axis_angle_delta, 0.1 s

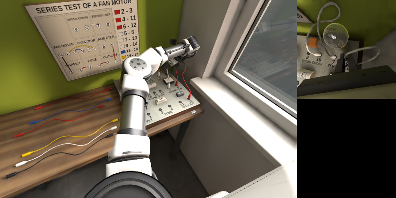R 864 -381 90, 53 23 -82, 41 -91 1, 11. Base. Camera 244 -28 567, 63 -24 -74, -35 -94 0

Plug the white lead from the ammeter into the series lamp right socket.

position: 0.0 0.1 0.0; rotation: 0.48 0.22 -0.85 0.2; gripper: 0.0
base: 0.0 0.0 0.0
